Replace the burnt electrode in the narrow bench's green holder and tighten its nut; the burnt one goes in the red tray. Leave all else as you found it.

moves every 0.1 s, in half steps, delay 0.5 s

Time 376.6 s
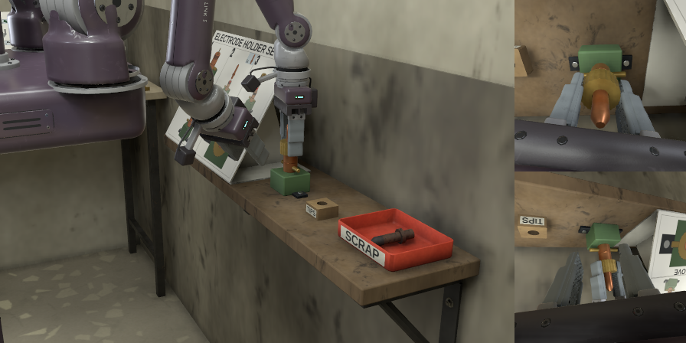C519 R498587519541571558418500558045e474476486 L516592545500600500498500600040e473479544

L492498502502538501500
hold
hold
L492498502502500501512
hold
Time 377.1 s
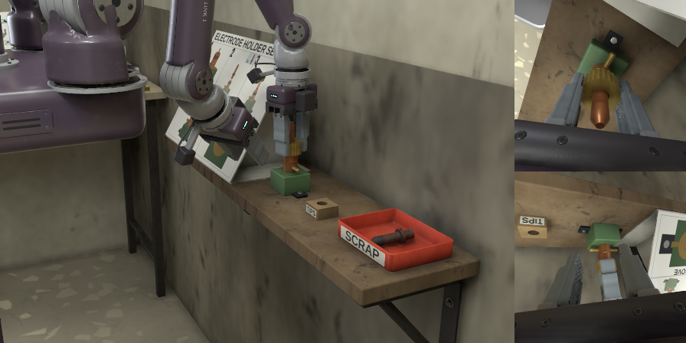C519 R498587519541571558418500558045e474476486 L516592544500600499581500558040e473480544

hold
L497498501501500498500
L500500500501492498500
L500500500500454500500
L497498501500412500500
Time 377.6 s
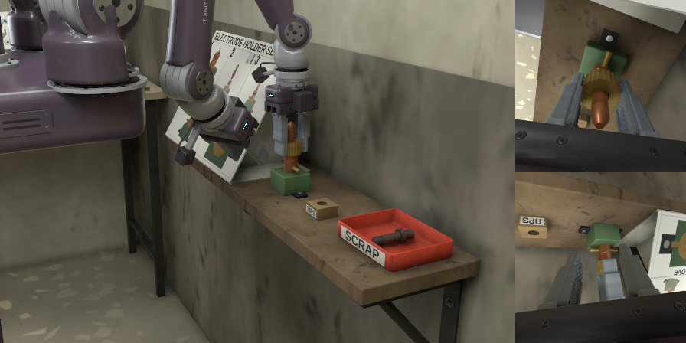C519 R498587519541571558418500558045e474476486 L515592544500600500584501555052e473479544

L497498501500394500500
L497498501500392500500
L497498501500390500500
L498498499498392499500
L498498499498392499500
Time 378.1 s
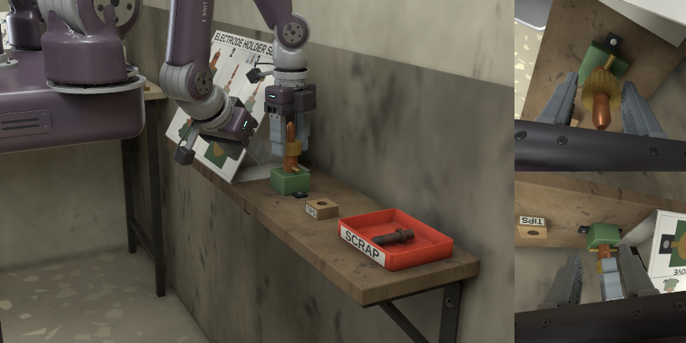C519 R498587519541571558418500558045e474476486 L515592545500600500560500580052e473479544

L497498501500392500500
L498498499500392500500
L498498499500392500500
L498498499500390500500
L497498501500392500500
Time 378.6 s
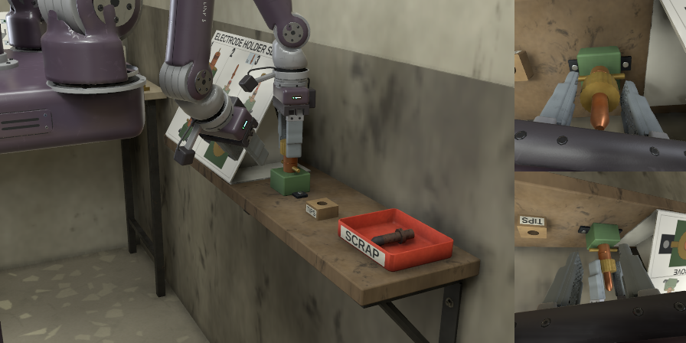C519 R498587519541571558418500558045e474476486 L515592545500600500461500592052e473480544

L497498501499392497500
L500498500499390497500
L498498499500392500500
L497498501500392500500
L498498499500392500500
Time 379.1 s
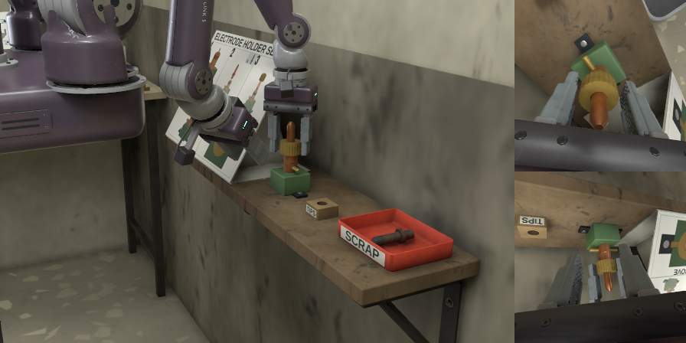C519 R498587519541571558418500558045e474476486 L515592544499600500401499513052e473480544

L498498499500400500500
L498498499500438500500
L497498501501478498500
hold
Le512496500
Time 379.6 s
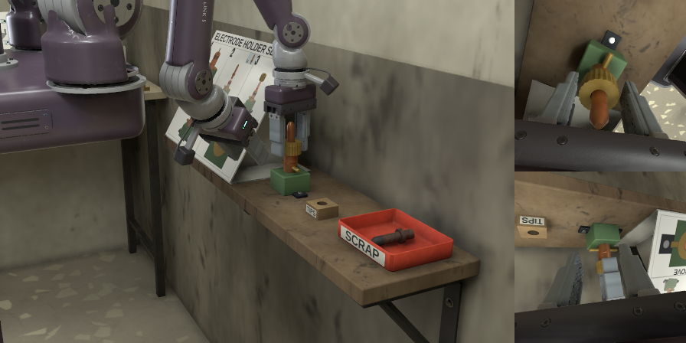C519 R498587519541571558418500558045e474476486 L515592545500600500439500421052e473480544

hold
hold
L497500501500500500460
L497498501500500500460
L498498499500500500460
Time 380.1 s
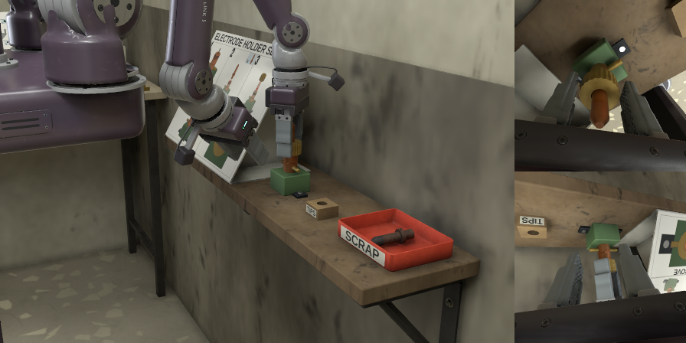C519 R497587519541571558418500558045e474476486 L515592545500600500464500407052e473479544

L497498498500502500490
L497498498500508500490
L497498498500546500490
L497498498500588500500
L497498498500606500500
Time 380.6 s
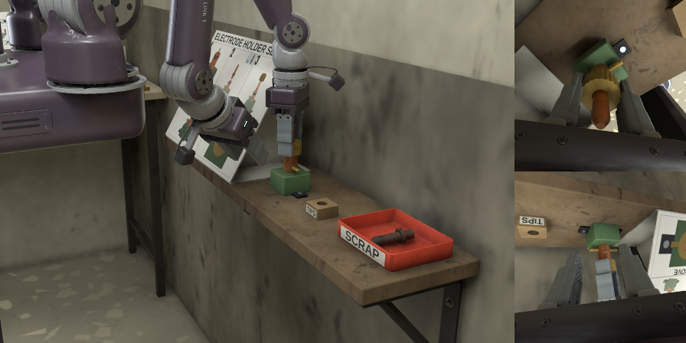C519 R498587519541571558418500558045e474476486 L515592545500600500464500407041e473479544

L498498496500610500500
L498498496500610500500
L496498495502610501500
L496498495502610501500
L496498495500610500500
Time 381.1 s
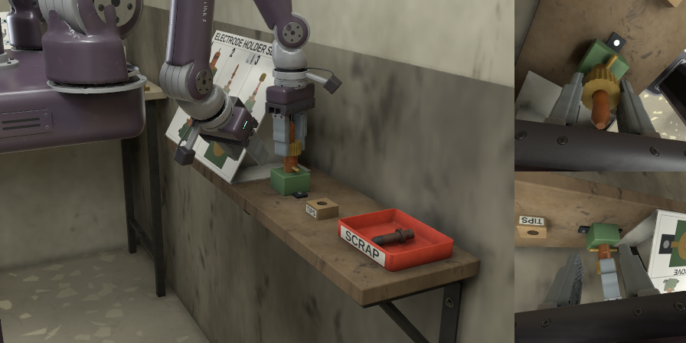C519 R498587519541571558418500558045e474476486 L516592545500600500420500440041e473479544

L495498497500610500500
L493498496502610501500
L493498496502610501500
L493498496502610501500
L493498496502610501500
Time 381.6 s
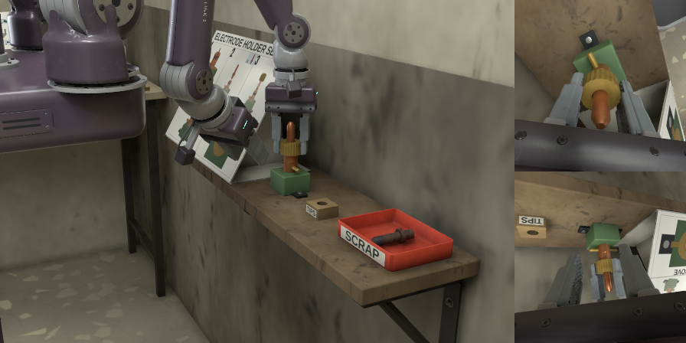C519 R498587519541571558418500558045e474476486 L516592545500600500408500538041e473480544

L492498497502610501500
L492498497502610501500
L494498498502610501500
L494498498502610501500
L494498498503602499500
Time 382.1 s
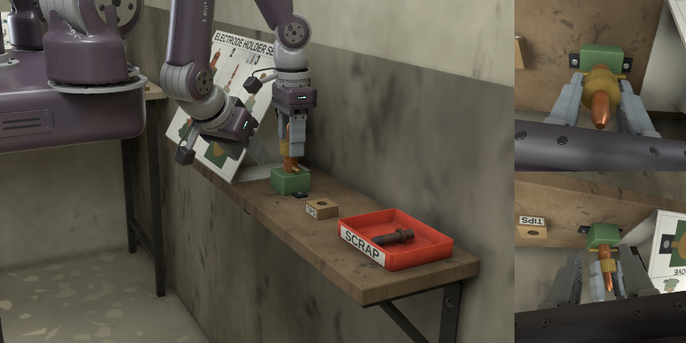C519 R498587519541571558418500558045e474476486 L516593545500600500487500599041e473480544

L496498500503564499500
hold
L494498501
hold
L494498501501502498511
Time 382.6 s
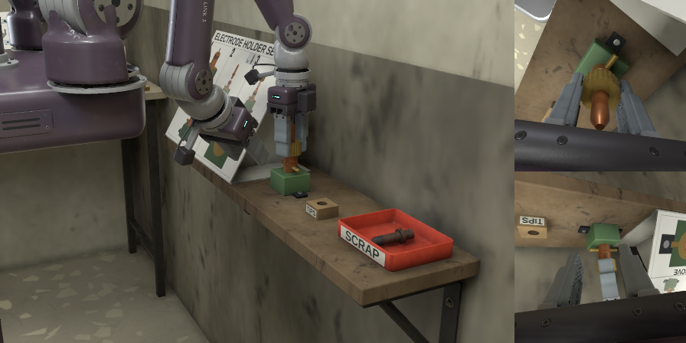C519 R498587519541571558418500558045e474476486 L516593544500600499578501563041e473480544

hold
hold
hold
L500498500500492500500
L500498500500454500500
L498498499500412500500
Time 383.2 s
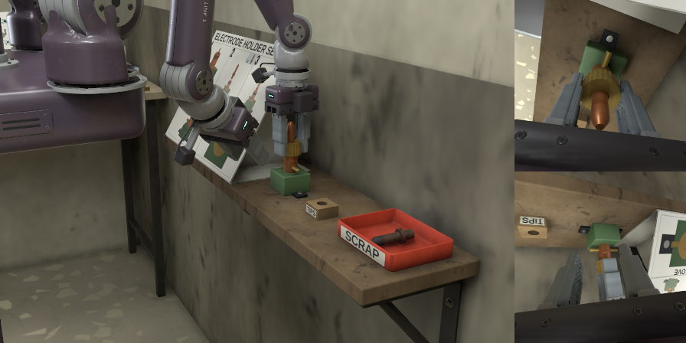C519 R498587519541571558418500558045e474476486 L516593544500600499584500555052e473480544

L498498499500394500500
L497498501500390500500
L497498501500392500500
L497498501500392500500
L497498501500390500500
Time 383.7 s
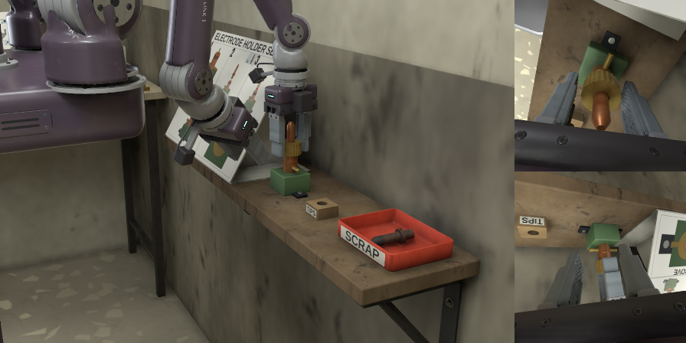C519 R498587519541571558418500558045e474476486 L516593544500600500568500573052e473480544

L497498501498392499500
L498500499498392499500
L498500499500392500500
L496498500500392500500
L497498501500392500500
